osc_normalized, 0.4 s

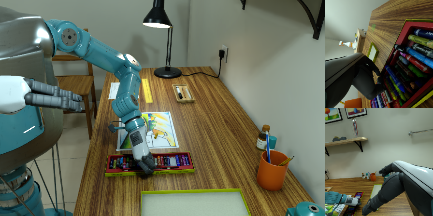R 487 -47 384, -30 74 -60, 86 49 17, 96, tips 15 -12 123, 21 106 124, 4 106 125. L 447 275 16, 35 35 -87, -70 72 0, 0, tips 18 -34 106, 19 -55 108, 6 -44 65. Camera 896 -234 591, -56 69 -47, 77 63 1

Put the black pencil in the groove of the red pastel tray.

[0.000, 0.000, 0.000, 0.000, 0.000, 0.000, -1.00, 0.000, 0.000, 0.000, 0.000, 0.000, 0.000, 0.000, 0.000, 0.000, 0.000, 0.000, 0.003, 0.000, 0.000, 0.000, 0.90, 0.000, 0.000, 0.000, -0.003, -0.018, -0.001, 0.000, 0.001, 0.043]
